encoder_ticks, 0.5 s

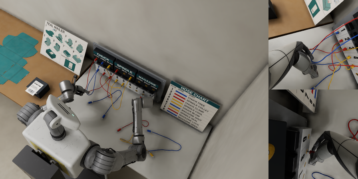R joints 32 19 -25 90 34 -78 151, 740 -113 72, 52 75 -41, -3 -47 -88, 1, tips 17 37 122, 19 60 124, 7 49 67, -11 47 60. L joints 4 28 -19 138 22 -98 140, 514 220 130, 47 -69 -55, -18 -69 70, 12, tips 16 -31 122, 18 -71 123, 7 -47 80, -11 -44 71. Torso joints 774. Base. Camera -201 -482 1715, 49 23 -84, 53 -84 8
2414,2261,1764,3073,2432,1155,3765,1,17,37,122,19,60,124,7,49,67,-11,47,60,2093,2370,1833,3621,2294,927,3637,12,16,-31,122,18,-71,123,7,-47,80,-11,-44,71,774,0,0,2048

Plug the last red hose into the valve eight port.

2423,2261,1761,3058,2436,1162,3764,0,14,61,111,24,38,109,7,49,67,-11,47,59,2093,2370,1833,3620,2294,928,3637,12,16,-31,122,18,-71,124,7,-47,80,-11,-44,71,774,0,0,2048
